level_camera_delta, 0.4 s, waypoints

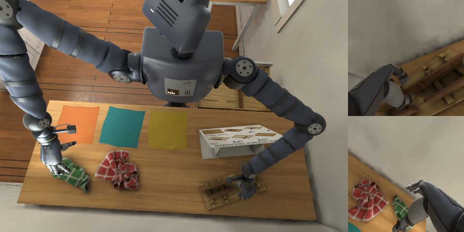R -433 705 41, 0 100 0, -6 0 -100, 96, tips 15 -12 123, 21 106 124, 4 106 125, -13 107 122, -28 104 102. L 378 981 -119, 0 100 0, -29 0 96, 34, tips 15 -22 124, 23 -72 125, 6 -72 126, -10 -40 66, -22 -39 60. Base. Camera 1202, 1 95 30, 100 -1 0

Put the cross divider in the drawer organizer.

R500500500500500500500t500500500 L500531500t500500500i500500500m500501499r500499500l500500500 B500500500
